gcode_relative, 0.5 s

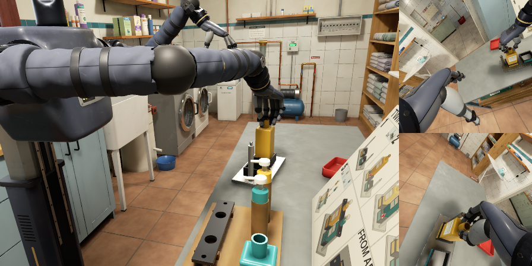R 586 200 156, 3 0 -100, 48 88 1, 17, tips 15 31 124, 21 62 125, 4 63 126, -13 58 122, -27 60 109. L 417 446 346, 0 0 -100, -100 0 0, 96, tips 15 12 123, 21 -106 124, 4 -106 125, -13 -107 122, -28 -104 102. Base. Camera 543 -687 425, -18 93 -32, 98 17 -5

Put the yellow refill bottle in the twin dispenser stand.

T1 G91 G1 X-0.8 Y0.0 Z-13.7 A0.0 B0.0 C0.0 S1.8
T1 M100 (thumb) -0.1 -3.5 0.8
T1 M100 (index) 0.2 2.1 0.9
T1 M100 (middle) -0.6 2.6 1.1
